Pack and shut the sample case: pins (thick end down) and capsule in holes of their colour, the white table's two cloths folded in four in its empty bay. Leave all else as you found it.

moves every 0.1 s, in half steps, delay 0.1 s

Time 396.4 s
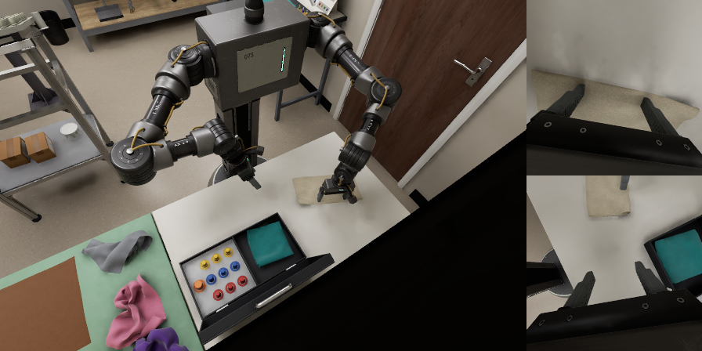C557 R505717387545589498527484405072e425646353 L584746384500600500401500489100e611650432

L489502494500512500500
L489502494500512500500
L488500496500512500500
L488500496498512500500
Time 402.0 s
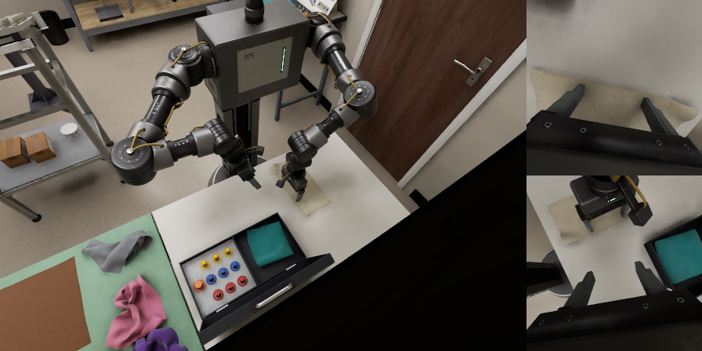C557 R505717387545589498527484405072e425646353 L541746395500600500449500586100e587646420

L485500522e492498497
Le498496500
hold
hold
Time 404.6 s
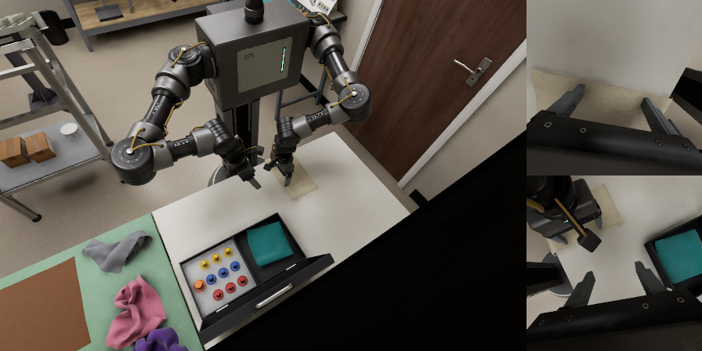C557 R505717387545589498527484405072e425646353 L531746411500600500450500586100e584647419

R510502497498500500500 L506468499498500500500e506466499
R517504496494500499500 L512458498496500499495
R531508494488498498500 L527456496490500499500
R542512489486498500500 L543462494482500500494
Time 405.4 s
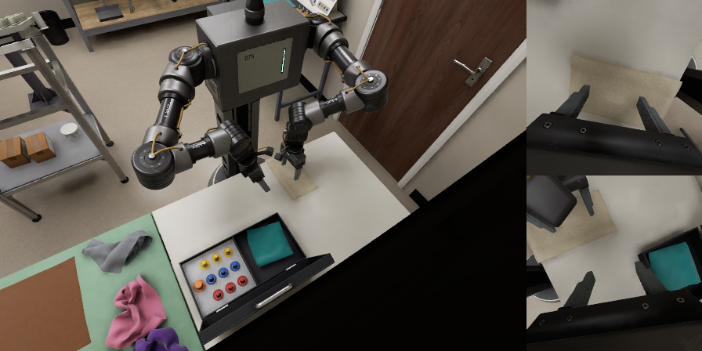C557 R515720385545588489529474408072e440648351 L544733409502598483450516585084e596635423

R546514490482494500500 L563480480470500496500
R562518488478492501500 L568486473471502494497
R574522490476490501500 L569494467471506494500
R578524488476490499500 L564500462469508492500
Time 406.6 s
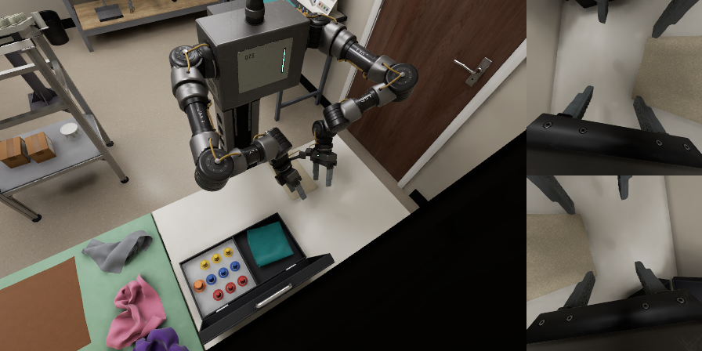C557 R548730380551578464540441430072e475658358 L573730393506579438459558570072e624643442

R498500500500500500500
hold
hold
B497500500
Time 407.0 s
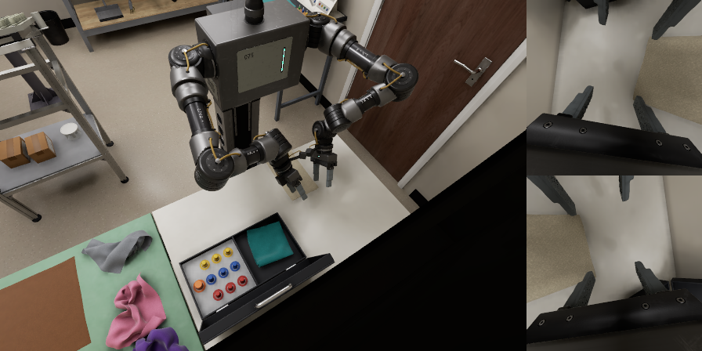C557 R548731379551578464540441430072e475658358 L573731393506578438459559570072e625643442

B489500500
B478500500
B467500500
B456500500
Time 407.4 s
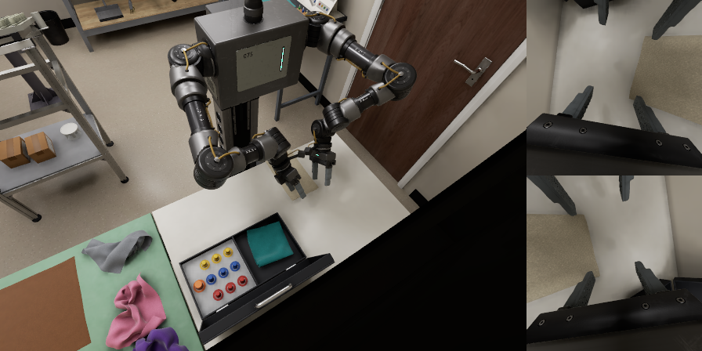C557 R546731384551578464540442430072e470658365 L570731398506578438459558570072e621643450

B447500500
B440500500
B435500500
B433500500
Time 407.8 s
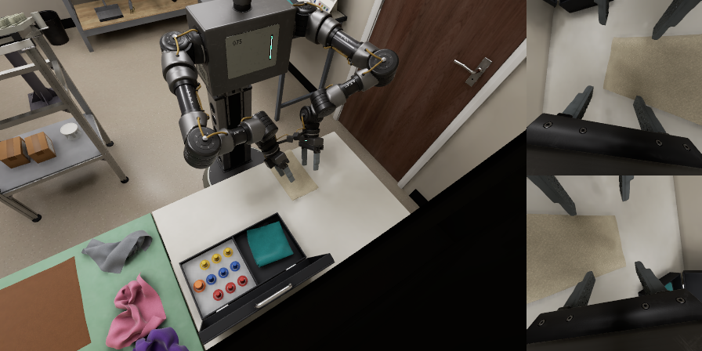C557 R532731408551578464540441430072e458658386 L557731422506578438459559570072e609643471

B432500500
B435500500
B440500500
B446500499
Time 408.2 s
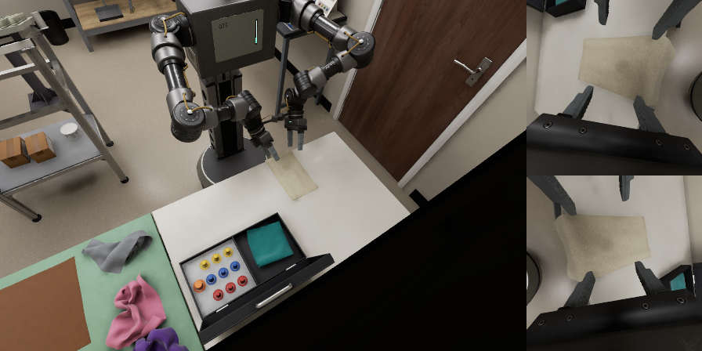C557 R520730430551578464540441430072e445658410 L544730444506578438459559570072e595643495

B454500499
B463500500
B474500500
B486500500
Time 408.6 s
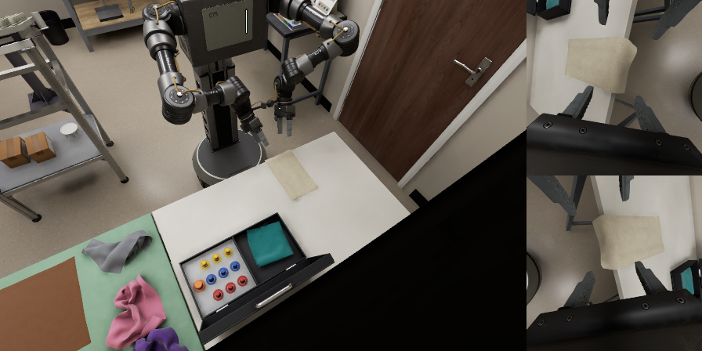C557 R510730447551578464540441430072e436658424 L534730461506578438459559570072e587643509

hold
hold
hold
hold
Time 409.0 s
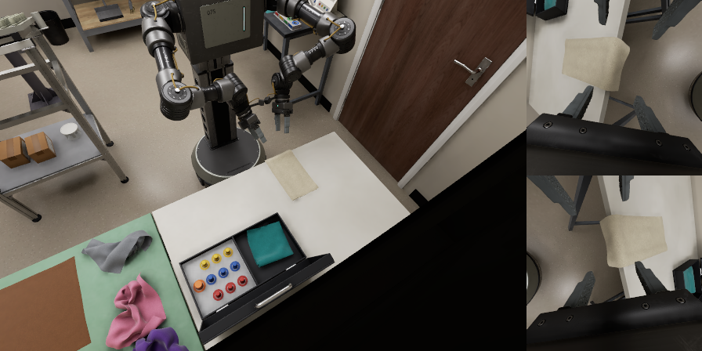C557 R510731447551578464540441430072e436658425 L534731460506578438459559570072e586643510

hold
hold
hold
hold
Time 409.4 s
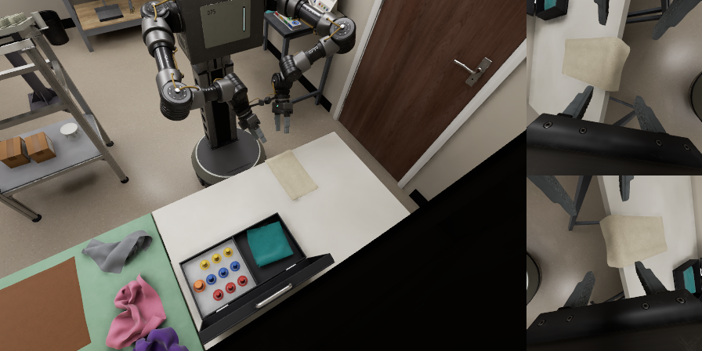C557 R510730447551578464540441430072e436658425 L534730461506578438459559570072e586643510

R500502500498500498500 L500502500498500500500
R500504500494498497503 L500504500494502497503
R502508500493498493500 L498508500490502497500
R504510501489496490506 L498512498486504496506
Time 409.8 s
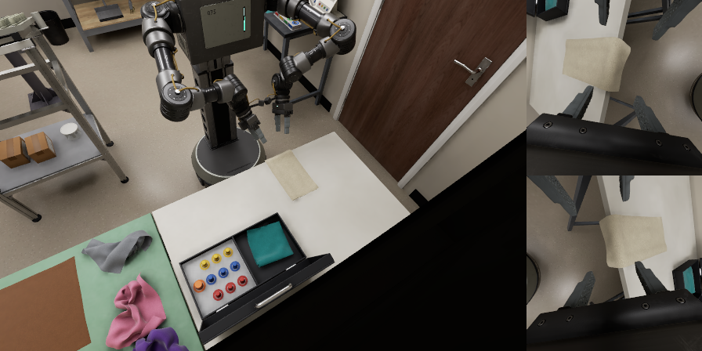C557 R510731447552576462540439431074e435660425 L534731461506577436461561569072e587646511

R504516501485496488500 L498516498483504494500
R504518501482494485503e462526499 L498518498479506493503
R502518500484496486500e473502494 L496516499481504493500
R500510500487496488500 L500510498483502494500e513532524
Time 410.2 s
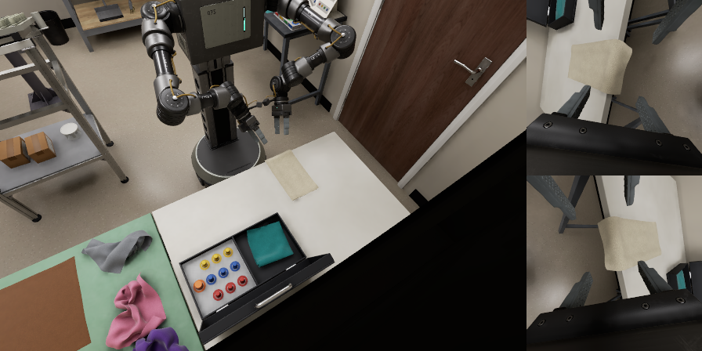C557 R511735447560568457536429439081e429665425 L534735460507568427465570562081e591656518

R504508503489496490500 L496508497484502496500e494520499
R500508498491498493500e540454499 L502508498486502496500e485516488
R501504496493500495500e508496501 L504502497490502497500
Re464538499 L505498495
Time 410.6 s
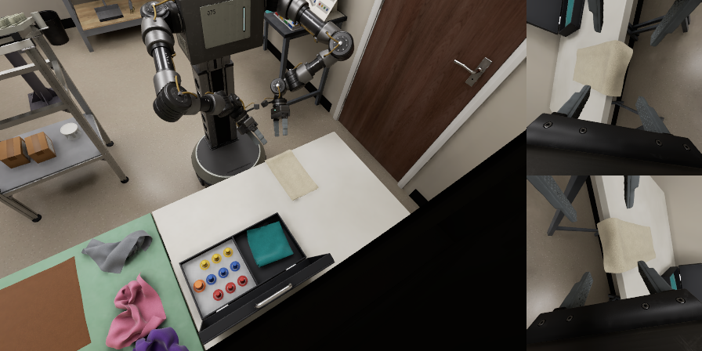C557 R511737447564561453533423445081e433659425 L534737460509561421468577556081e590659517

R498500500500500498500e441564502
R500498500e438568508
Re441574516 L498498500
Re447572521
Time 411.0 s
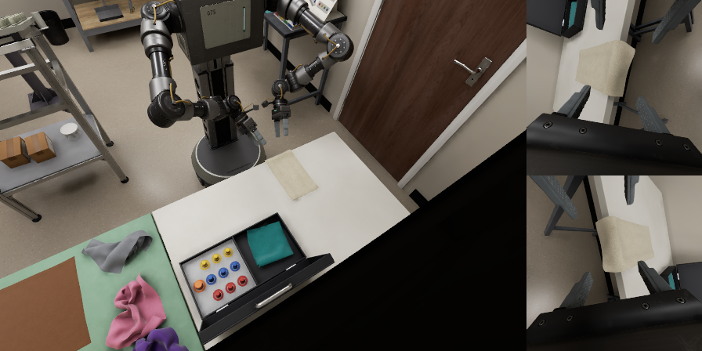C557 R511737447564560453532423445081e421673426 L534736460509560420469578555081e589659516

Re450570526
Re453572532
R500498498e456574541
Re460572545
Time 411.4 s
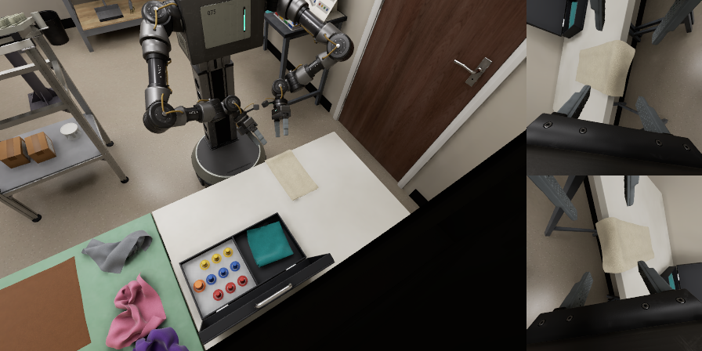C557 R511737447564560453533423445081e411689433 L534736460509560420469578555081e589659516

Re463572550
Re468572556
Re471572563
Re477570570
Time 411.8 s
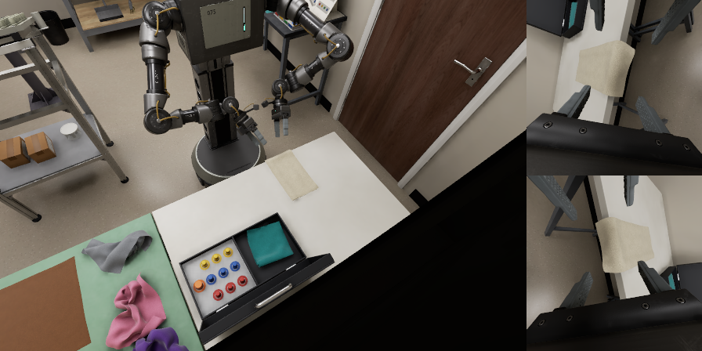C557 R511736447565560453533423445081e404704444 L534736460509560420469578555081e589659516

Re482568574
R500500500498500500503e487564579 L500500500500500500503
R502504498495500495500e495542554 L496506497496500497500e490524499
R502510498491500493500e499516520 L498510498490500497500e478552495
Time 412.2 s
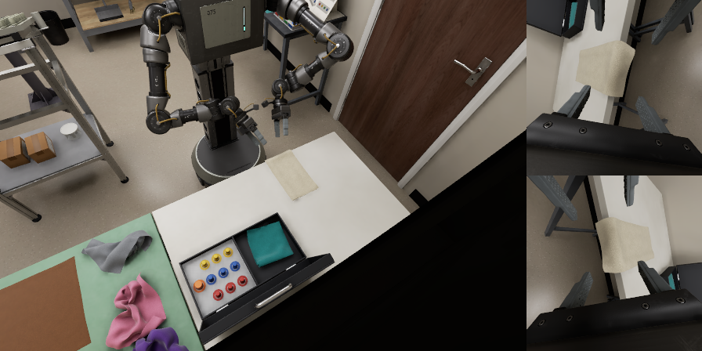C557 R511737447565559453532422446084e401716459 L534737460509559420469578554084e589660516

R503514494487500490500e502502500 L500514498487502494500e472574500
R503516494485500490500 L503514494483502492500e468588510
R504518497482500487500 L503518492479500489500e463604521
R504522499480500487500 L503522494477498489500e466614542
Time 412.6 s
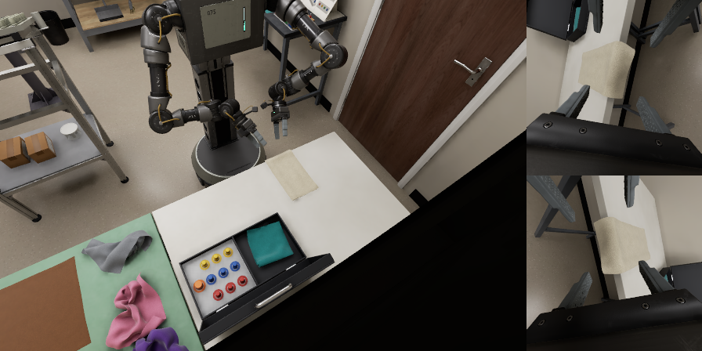C557 R512740446569550448526415454084e402717460 L534740459510550414474585546084e583676518

R504524499478500487500 L503524494476498487500e473618565
R504522497478502487500 L503524492476496487500e478608576
R504522497479502489500 L505522493478496487500e475592569
R504520497479502489500 L503522494480496487500e470574557
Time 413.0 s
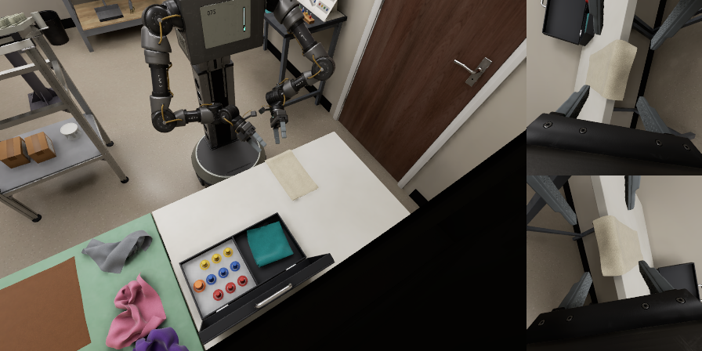C557 R513744445572535441518407468084e402720466 L534744458516536408480593532084e578696530

R504522497479502489500 L501522494480498487500e470560546
R504522497481502489500 L501520494482498487500e469550536
R504520497483502492500 L501518496483500490500e472542529
R504514499487502494500 L500514498485500492500e475532523
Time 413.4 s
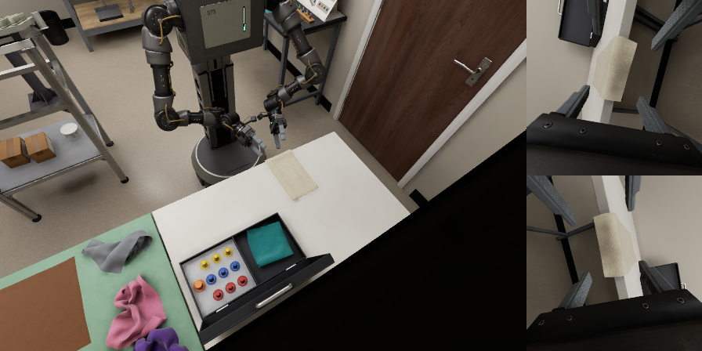C557 R513748445574523436512403479084e404723470 L534748457519524405487597521084e572707538

R502510500491502495500 L498512498489500492500e481524520
R502506500494500497500 Le486516514
L500502500
hold
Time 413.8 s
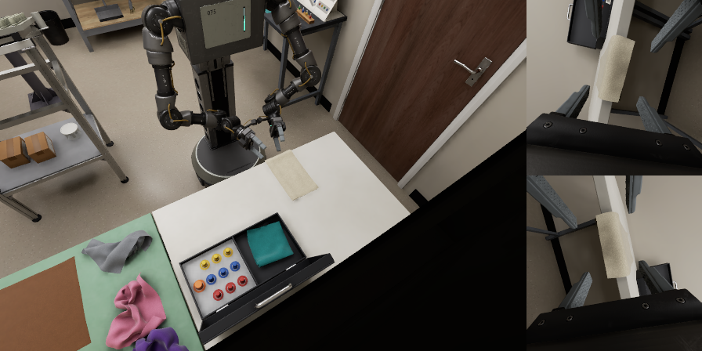C557 R514750444574517435509402485084e406724472 L534750456520517404491598515084e570710541

hold
hold
R501500494 L503500494
R504500486 L508500489e503502506
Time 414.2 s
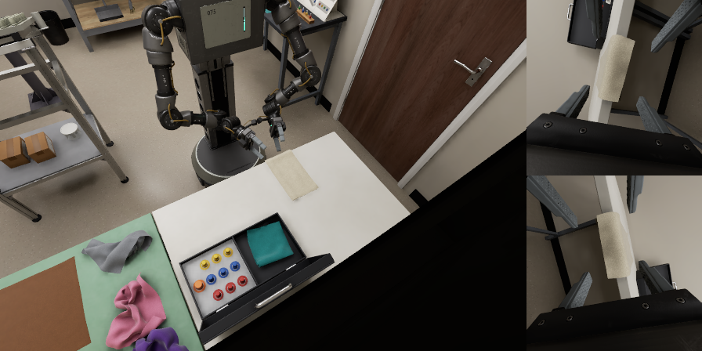C557 R514750444574517435509402485084e406724472 L534750456520517404491598515084e570710541

R507500477 L515500482e504504513
R512500471500502498500 L519502478e506504517
R512500469 L520502474e504504515
R514500472 L520502474500500500500e504504515
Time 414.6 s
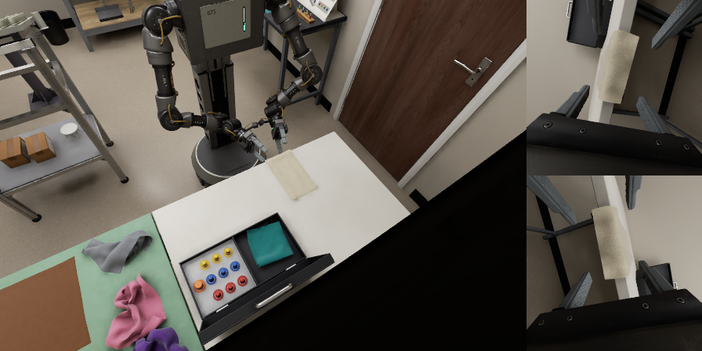C557 R516750438573516434508402485084e407723470 L538750451520517404491598515084e571711544

R512500471 L518500474e503502508
R514498472 L516498474e502498502
R514500474 L513500476
R515500478 L515498476
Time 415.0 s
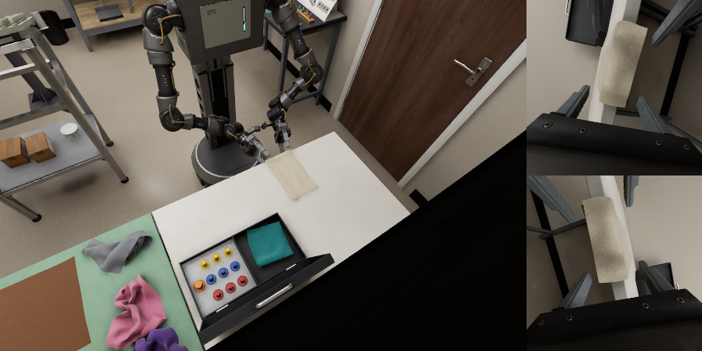C557 R519750433573516434508402485084e410721467 L541750446521517404491598515084e571711544

R511494481 L511492481
R508486487 L506488487
R503484494 L503486494
R500486500 L500486498
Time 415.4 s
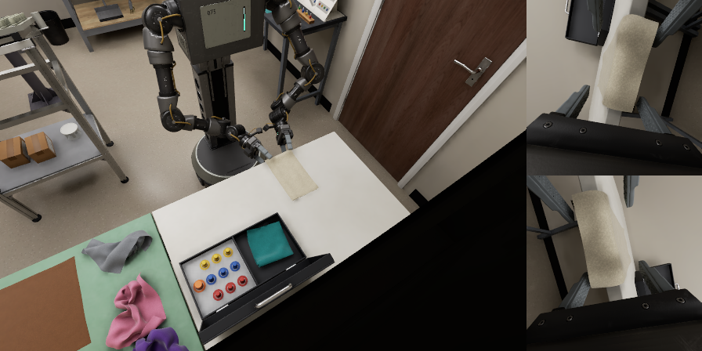C557 R521748430574516434508402485084e411720466 L543748443520517404491598515084e573709543

hold
hold
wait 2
R500498502 L499498504
R497496506 L497496508
